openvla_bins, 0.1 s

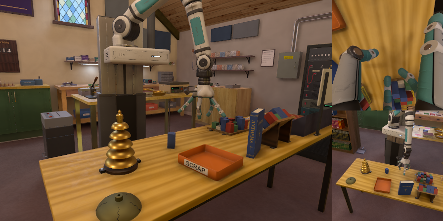R 182 19 1004, -1 98 20, 46 -17 87, 60, tips 0 -46 147, 110 -36 132, 20 28 147, -20 28 147, -112 -37 130. Camera 1055, 2 -98 -19

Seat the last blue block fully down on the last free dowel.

115 131 119 129 122 127 81 128 132 128 128 128 128 128 128 128 128 128 128 128 128 128
